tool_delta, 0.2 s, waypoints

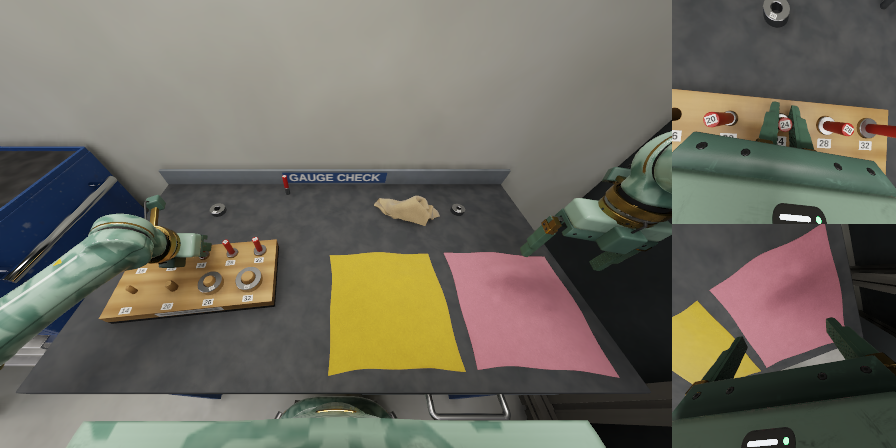R 432 366 228, 1 100 -1, 97 -1 -25, 110. L -335 466 316, 1 84 54, 100 0 -1, 14. Base. Head 0 50. Camera 1346, 0 77 64, 100 0 0

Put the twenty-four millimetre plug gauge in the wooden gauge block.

R500501500501500499500 L500500501500500500524 B500500500 E496502
